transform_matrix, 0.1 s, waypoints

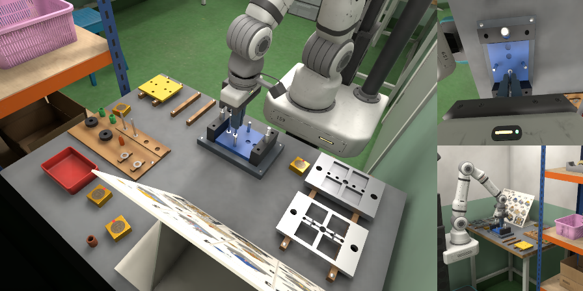R 395 -85 78, 0 0 -100, 100 1 0, 5. Camera 850 153 545, -57 -36 -74, -58 81 6
matrix: -0.010 1.000 -0.003 0.395 1.000 0.010 -0.002 -0.085 -0.002 -0.003 -1.000 0.078; gripper: 0.005

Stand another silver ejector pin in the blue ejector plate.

matrix: -0.001 1.000 0.007 0.395 1.000 0.001 -0.004 -0.085 -0.004 0.007 -1.000 0.078; gripper: 0.015
